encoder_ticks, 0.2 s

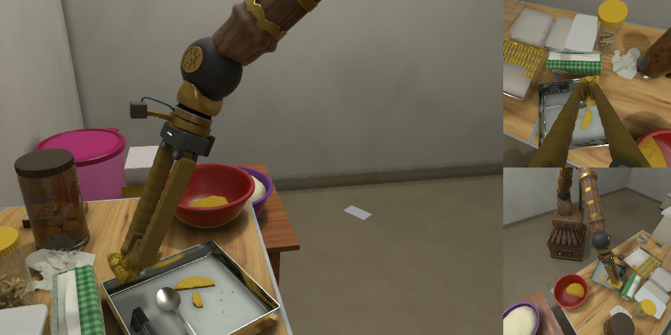R joints -26 41 92 39 32 105, 906 555 105, 16 45 -88, 94 -33 0, 9. Camera 426 906 539, 52 -73 -44, -81 -58 1
1749,2519,3094,2491,2409,3242,9

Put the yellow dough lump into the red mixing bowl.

1758,2504,3090,2474,2429,3254,9
